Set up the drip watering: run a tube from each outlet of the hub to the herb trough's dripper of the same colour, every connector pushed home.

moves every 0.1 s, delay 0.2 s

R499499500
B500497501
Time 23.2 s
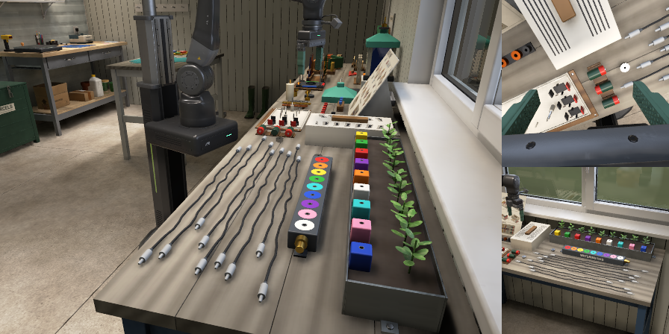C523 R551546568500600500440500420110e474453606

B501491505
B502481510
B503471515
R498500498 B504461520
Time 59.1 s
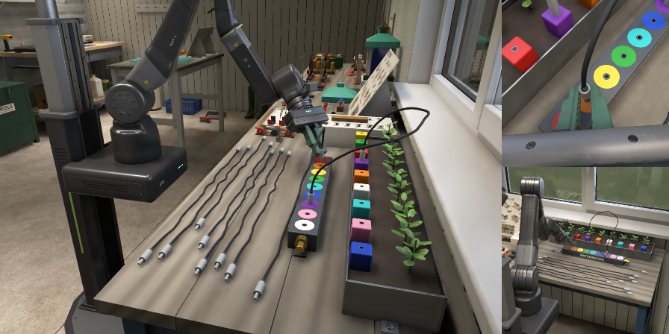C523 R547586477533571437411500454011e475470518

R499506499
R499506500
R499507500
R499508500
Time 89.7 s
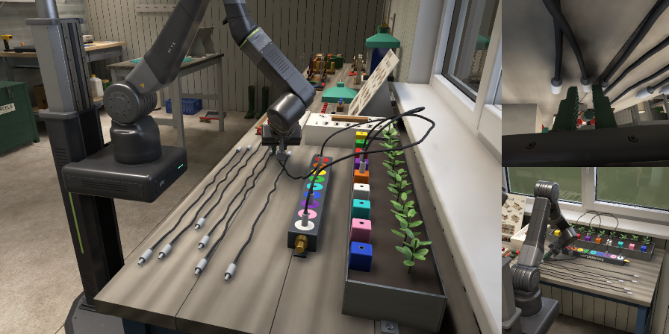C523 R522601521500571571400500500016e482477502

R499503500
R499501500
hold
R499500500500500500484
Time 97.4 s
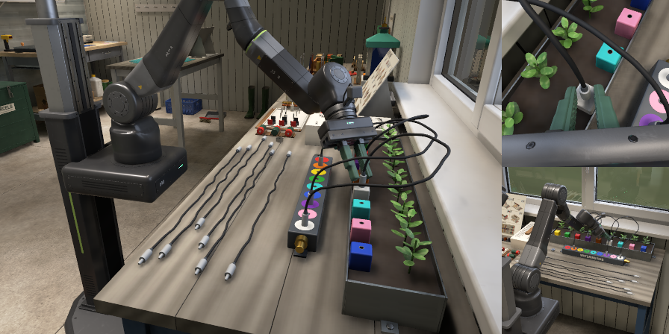C523 R556576422519571432404500473020e481479494

R489460527504502501500
R484453529509504503500
R480452531514505504500
R474458535520507505500
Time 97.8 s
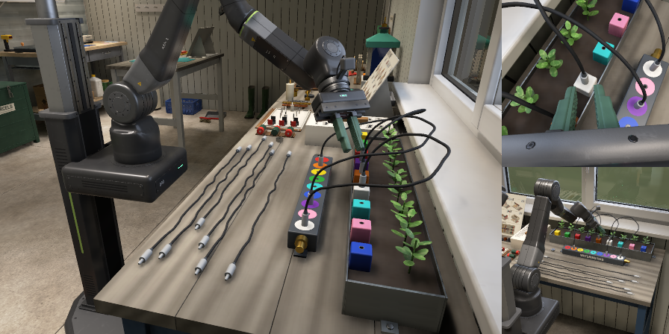C523 R552561433517575436403500475020e471469502

R469467539524509505500
R466478542526509505500
R464487544528509505500
R464495545529510504500
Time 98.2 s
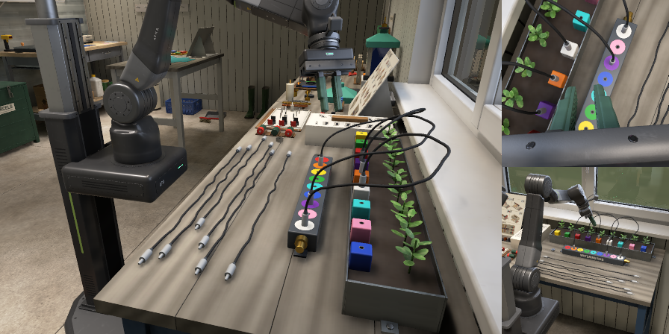C523 R540546449506592462401501486020e458461508

R467501545529510503500
R470508546529510502500
R475514548530510501500
R482521550530510500500
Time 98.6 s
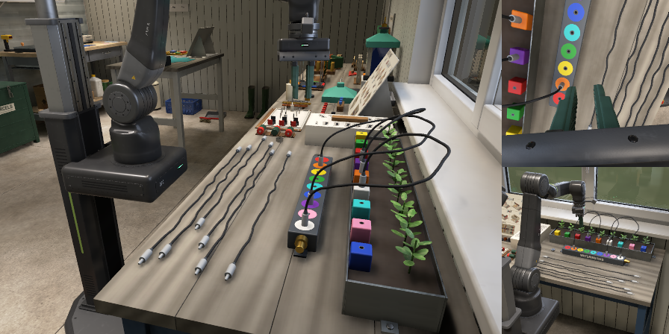C523 R527546468501600502400501500020e449457509

R489528551529510498500
R497536550528510497500
R502543547527510497500
R506548540524509497500
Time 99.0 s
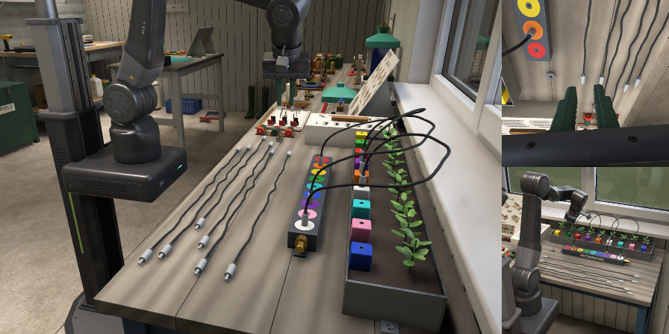C523 R523558490507591541401501514020e449457507

R507549534519507497500
R506547526515506497500
R505542520511504497500
R503535513506503498500
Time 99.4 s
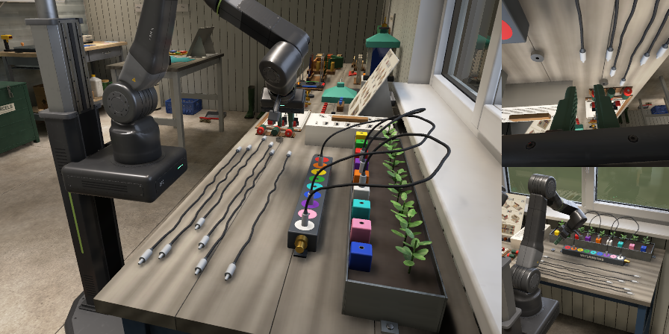C523 R526578504516575564403500525020e462464501

R501527509
R500515505
hold
R499500500500500500500
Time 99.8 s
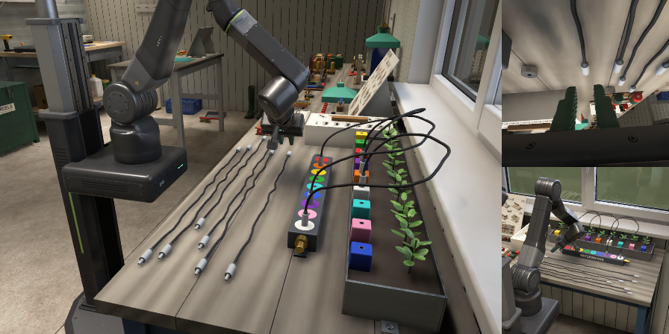C523 R527589509519571568404500527020e470470498

hold
R500500502
R501504507
R502508513
R504512518
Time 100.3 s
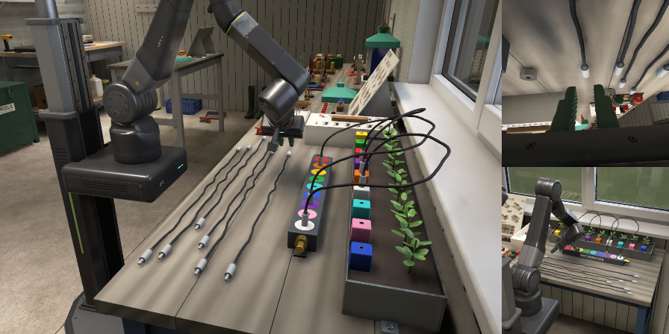C523 R527590510519571568404500527020e471470498

R504515519
R504516518
R503516515
R502515511
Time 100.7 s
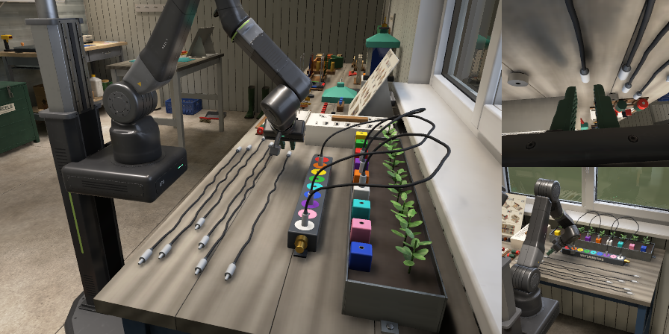C523 R530596517519571568404500527020e476473500

R501513508
R500509504
R499504501
R499501500
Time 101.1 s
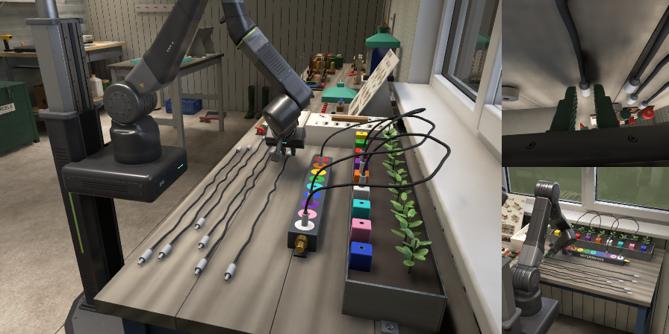C523 R531602521519571568404500527020e480477501

hold
R499500500500499500481
hold
R499500500500500500500
hold
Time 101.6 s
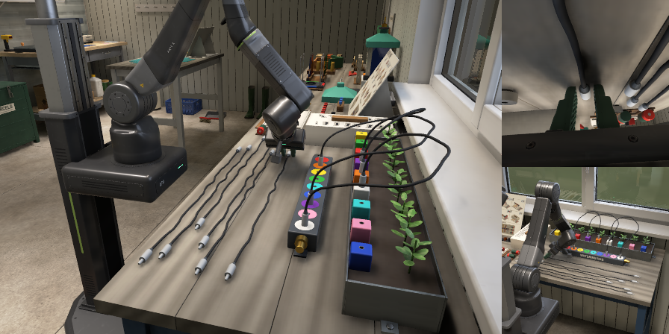C523 R530602521519571568404500526020e481477501

hold
R500500501
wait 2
R499498500
R500488498498499500500
R500476495496498501500
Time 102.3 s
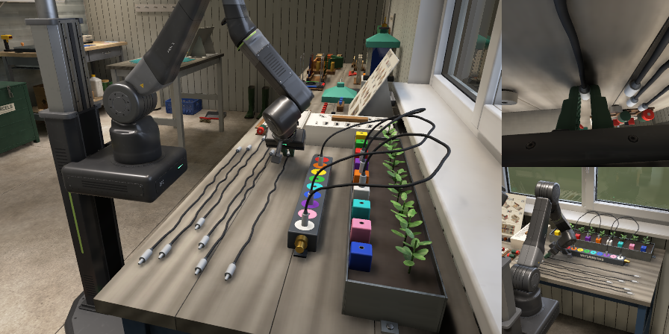C523 R530602521519571568404500527011e481477501

R501467492489494502500
R503465489482490503500
R506466487477488504500
R509469485474487503500
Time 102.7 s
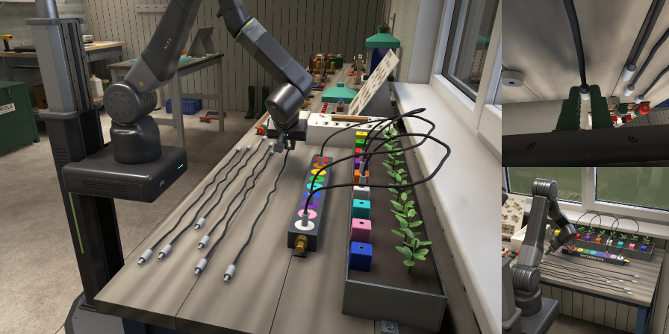C523 R531592518513578561402501521011e472469507

R510473484473487501500
R510477484472486500500
R510481484472486499500
R511484483473486498500
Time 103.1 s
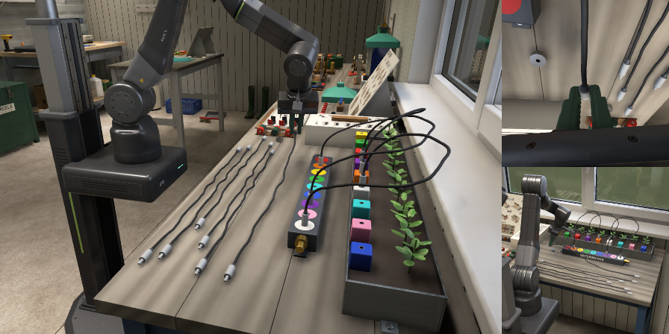C523 R535580511501596529400501502011e465464517

R511488483473487496500
R511491483473487494500
R511494482473486493500
R511496481474486492500
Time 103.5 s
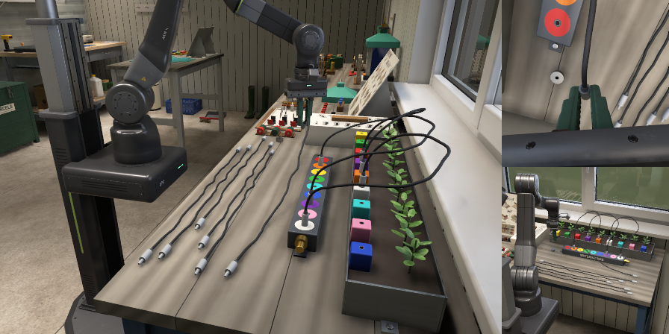C523 R540574504502600490402500482011e463463523

R511499480474486491500
R511503480475487490500
R510509481479488490500
R509513483483489491500
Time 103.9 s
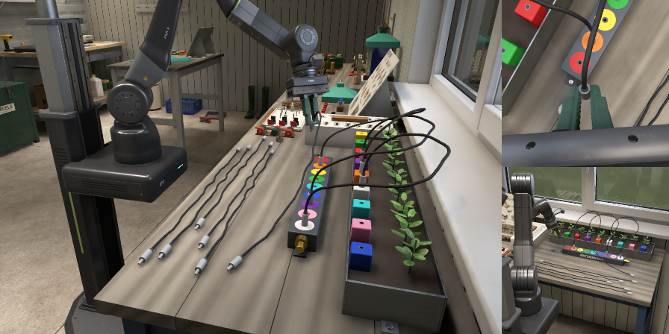C523 R545572496518588456407500462011e464463527

R507517486487492493500
R505520490491494495500
R503522493496497497500
R501522495
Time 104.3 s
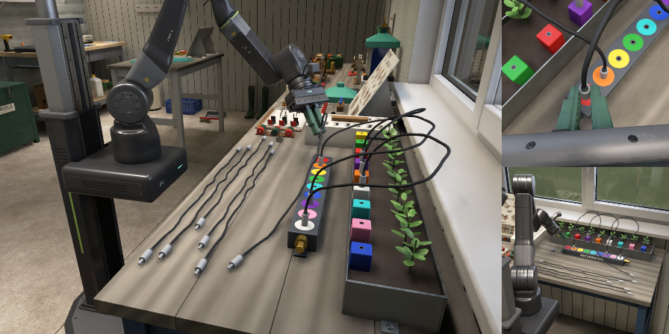C523 R549578490534573440413500450011e471468525

R500514497
hold
hold
R499499500
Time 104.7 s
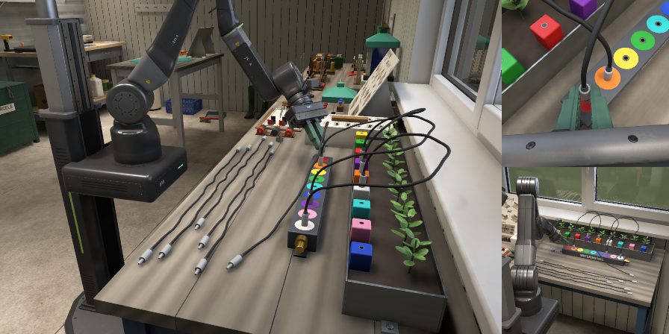C523 R550586488536571439414500449011e475471524

hold
R499500500
R499502500
R499504500
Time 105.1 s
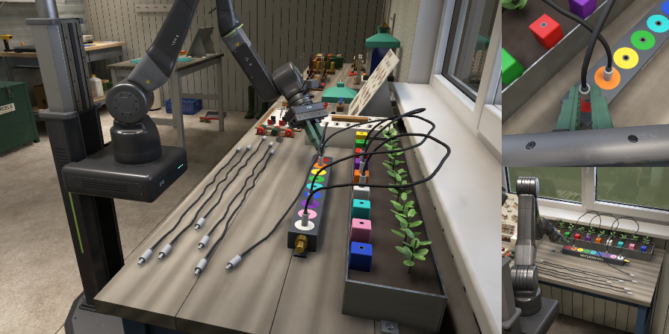C523 R550586488536571439414500449011e476471524

R499506499
R499506499
R499507500
R499509501
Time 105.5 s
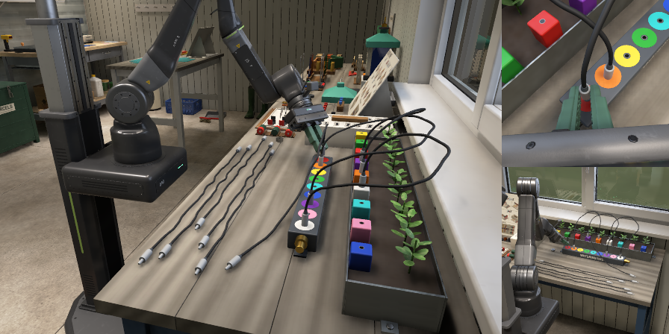C523 R550588488536571439414500449011e477472523

R499512500
R499514500
R499516500
R499519500
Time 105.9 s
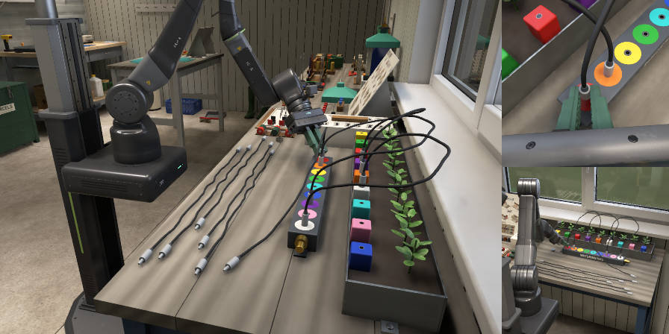C523 R549590488537569438414500449011e479473523

hold
R499514500
R499509500
R499504500
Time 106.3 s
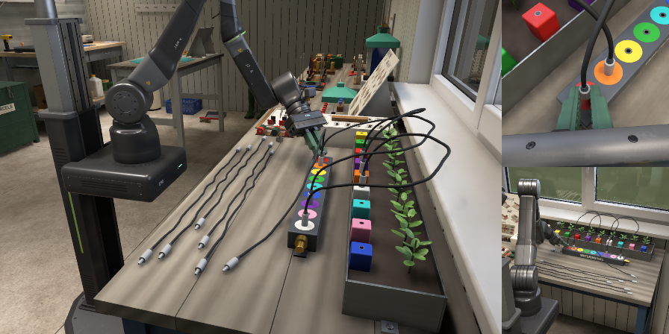C523 R549591488538568437414501449011e481474523

R499501500
R499498500
R499497500
hold
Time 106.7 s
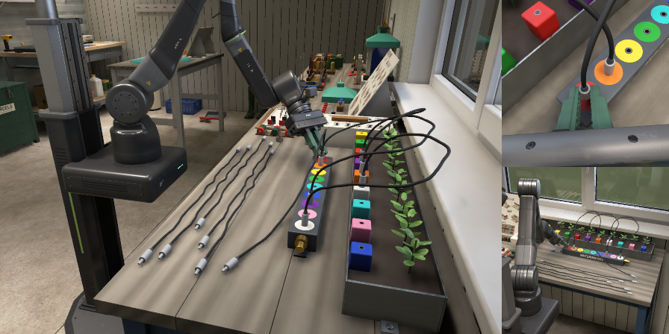C523 R550591488536570439414500449011e479474523

hold
R499497501500500500510
R499497501500500499508
hold
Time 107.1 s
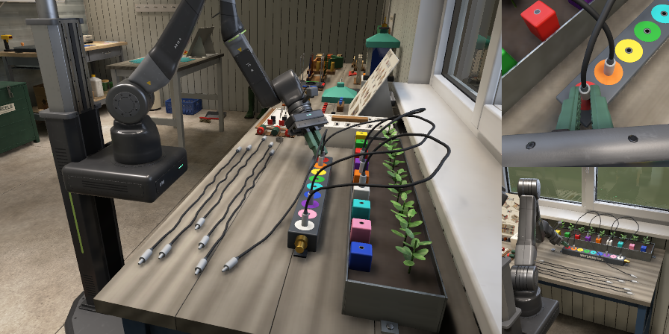C523 R550591488536571439414500449011e479473523

hold
hold
hold
R498499501
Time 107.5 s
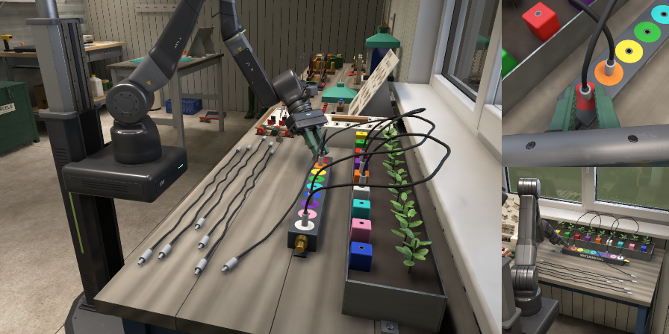C523 R550590488537571439414501449019e479473523

R494490506
R490479513
R486467517500499500500
R483459515501498501500
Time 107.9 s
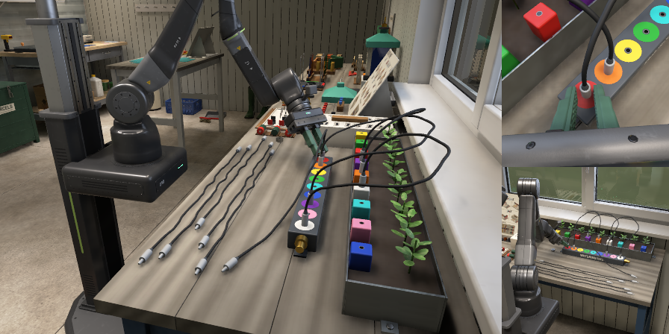C523 R548588490537571439414501449019e475470525

R480453506504494503500
R479452496507489505500
R480459486508487506500
R482470480508488507500
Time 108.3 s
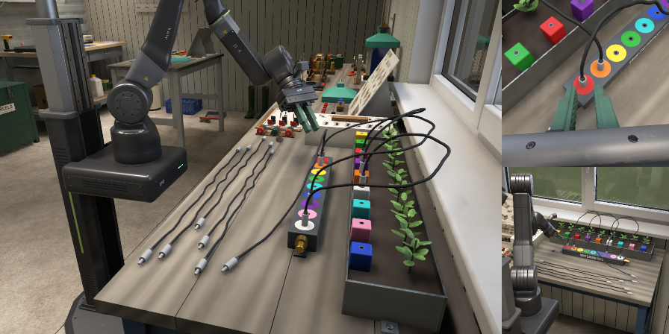C523 R541570495538574445418500443019e454459525

R484479477507488507500
R485485477506488507500
R485489477505488507500
R487491478505488508500
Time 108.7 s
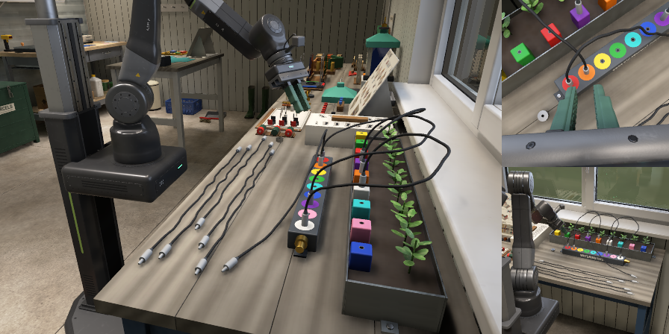C523 R534558486540583461430501429019e438453520

R487492477505488509500
R487494476505487509500
R486495473506485510500
R485496471506483512500
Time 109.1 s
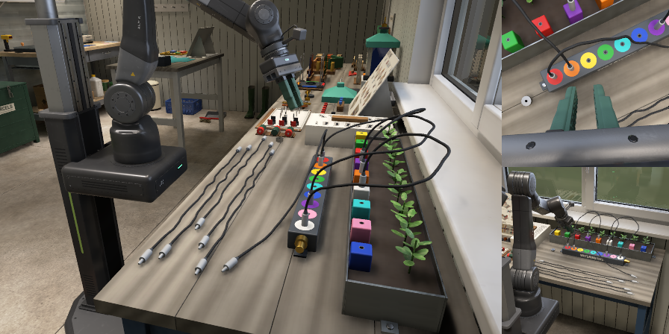C523 R528554477536590475443500418019e434452517

R484497467506480514500
R484498464505478516500
R484499463504477518500
R484501463503477519500
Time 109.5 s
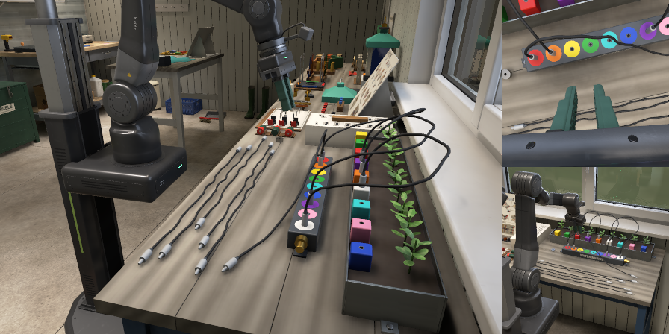C523 R522553464524597492467500406019e439454510

R485503464501477519500
R485504464500477518500
R485506464498477518500
R486507463496477518500
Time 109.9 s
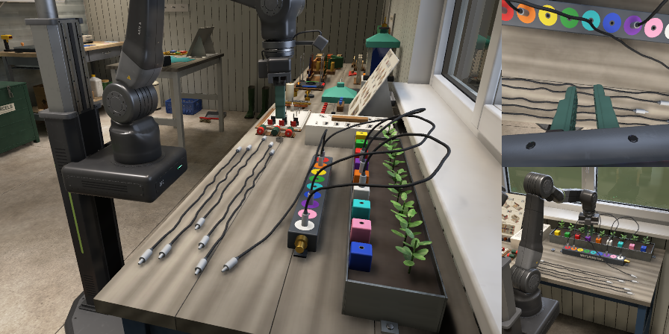C523 R515554448498600500500500400019e451459500

R487508464495477518500
R487510463493477518500
R486513461492477517500
R486515459491477516500
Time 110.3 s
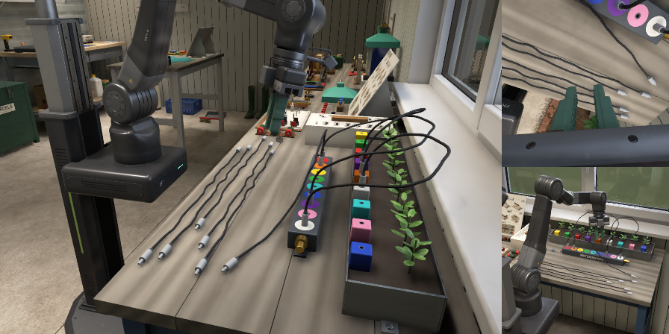C523 R509557432473596491533500406019e461466492

R486520457489476515500
R486526456488477513500
R487533457488478511500
R488538461488481510500
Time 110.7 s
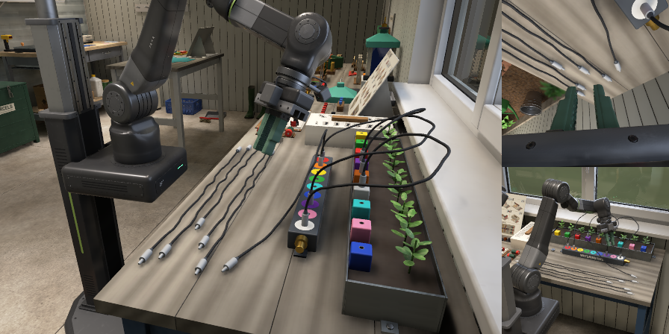C523 R503565414459585467563501422019e468472486

R489539470490485507500
R491537479493489504500
R493532486495493501500
R495525492
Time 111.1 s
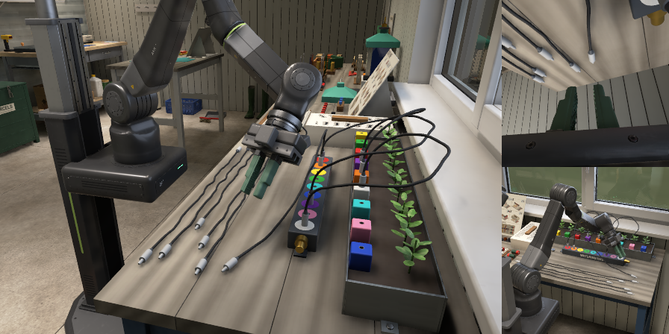C523 R498580399458573445580501440019e473479478

R497514497
R498504500500500500500
R499499501
hold
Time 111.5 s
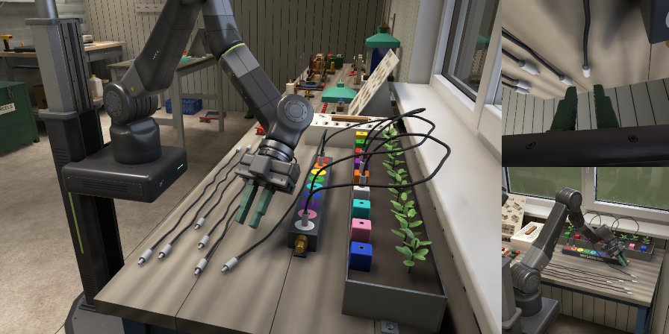C523 R496589395460571442583500444019e474483474

hold
hold
hold
R499498502
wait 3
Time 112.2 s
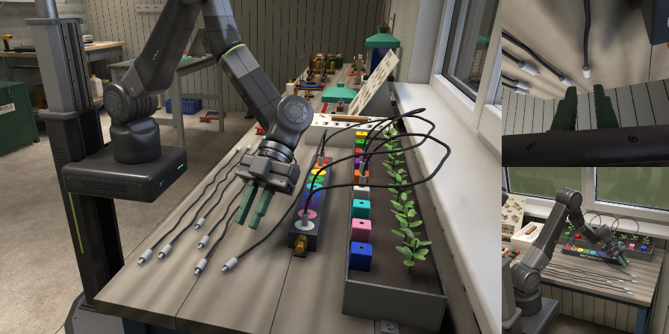C523 R496589395460571442583500444019e474483474

R497503495
R493508489
R490513485500501500500
R490515484
R490516485
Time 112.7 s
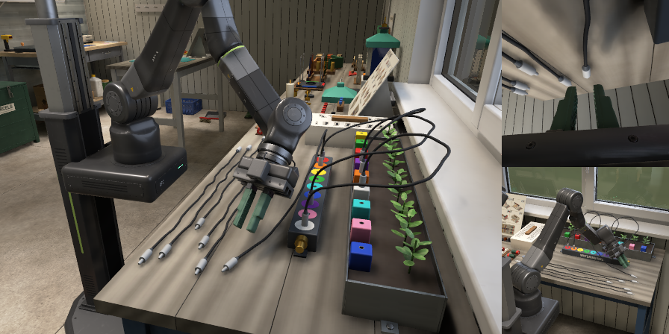C523 R495591392460571442583500444019e474485471

R491516488
R493515491
R495513494
R497509498
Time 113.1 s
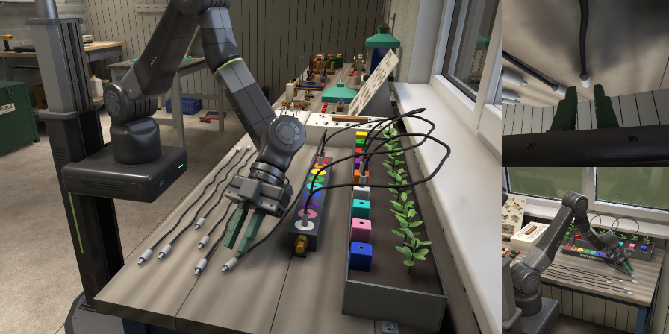C523 R491599386460571442582500443019e475490465

R499504500
R499501501
hold
hold
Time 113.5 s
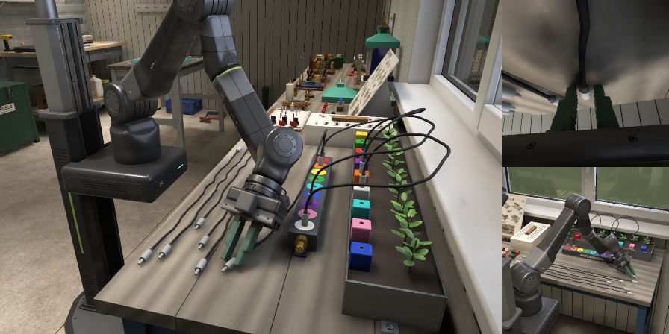C523 R490602385460571442582500443019e475491463

R499500501500501500481
hold
hold
hold
hold
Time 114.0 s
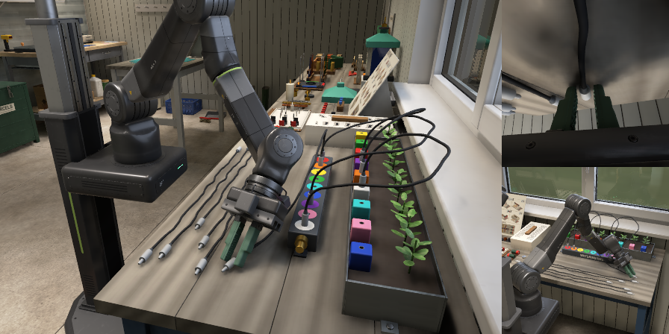C523 R490602385459571442582500442017e476492463

hold
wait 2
R501488503
R503475506
R507461511501500499500
